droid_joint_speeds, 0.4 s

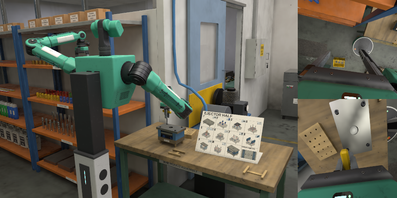R joints 44 20 -54 90 -133 103 150, 589 -100 197, -1 0 -100, -99 16 1, 15. L joints 42 122 -18 120 125 -100 17, 301 504 642, 0 0 -100, 0 -100 0, 110. Torso joints 867. Base. Camera -1069 -1122 773, 79 57 -22, 58 -82 -4

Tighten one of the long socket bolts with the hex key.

[0.03, 0.02, -0.05, 0.01, 0.03, 0.00, -0.16, 1.00, 0.00, 0.00, 0.00, 0.00, 0.00, 0.00, 0.00, 0.00, 0.000, 0.000, 0.000, 0.000]
